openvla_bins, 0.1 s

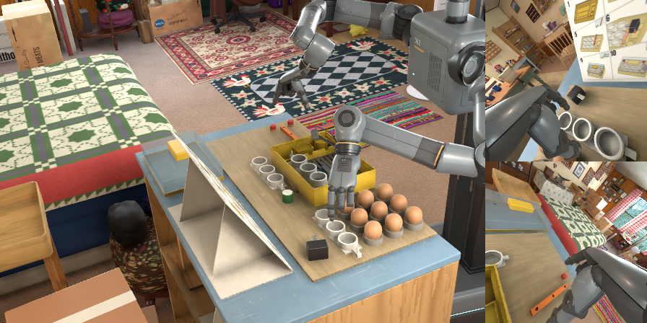R 159 -191 1784, 9 85 51, -80 -24 55, 71, tips 16 -13 122, 29 106 124, 6 43 75, -13 41 66. L 243 116 1392, 9 85 52, 25 -52 82, 40, tips 17 -7 123, 27 -85 125, 6 -43 75, -13 -40 67. Base. Camera 1704, -9 -85 -51

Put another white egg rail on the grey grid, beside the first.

128 128 128 128 128 128 189 128 128 128 128 128 128 128 128 128 128 128 128 128 129 128 128 127 128 107 128 128 128 128 128 128 128 128 128 128 128 128 128 128 128
